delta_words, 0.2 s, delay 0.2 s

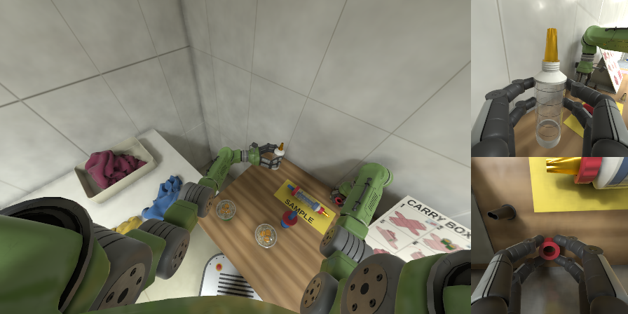R 504 739 294, 2 100 3, -71 -1 70, 14, tips 19 -15 146, 18 14 146, -18 14 145, -18 -14 145. L 209 611 472, 100 -1 1, 1 -1 -100, 40, tips 18 28 146, 18 -28 146, -18 -28 146, -18 28 146. Base. Camera 762, 0 80 60, 100 0 0

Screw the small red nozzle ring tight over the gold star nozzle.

R left 36 up 74 away 3 ccw 15 close 13t500504498i500492497m500493498r500506498 L right 0 close 14t500479493i500530489m500530489r500470489 B500500500
